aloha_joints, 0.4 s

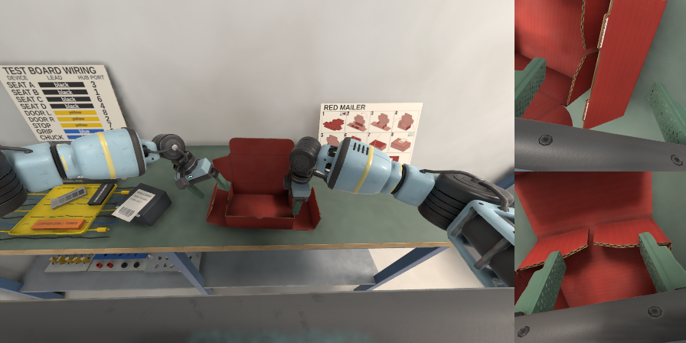R joints 79 30 -82 92 73 -88 -28, 468 -135 77, -1 1 -100, -100 3 1, 72. L joints 96 37 -106 85 -68 56 -146, 499 141 101, -4 -45 -89, 6 89 -45, 100. Torso joints 510. Base. Head -1 45. Camera 101 -2 588, 71 -2 -70, -2 -100 0
[1.684, 0.654, -1.849, 1.487, -1.178, 0.972, -2.556, 0.91, 1.381, 0.520, -1.426, 1.600, 1.279, -1.537, -0.480, 0.65, 0.510, 0.000, 0.000, 0.000, -0.022, 0.784]

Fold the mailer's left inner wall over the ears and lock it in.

[1.600, 0.617, -1.837, 1.413, -1.189, 0.920, -2.614, 1.00, 1.364, 0.519, -1.440, 1.593, 1.250, -1.511, -0.474, 0.66, 0.509, 0.000, 0.000, 0.000, -0.024, 0.784]
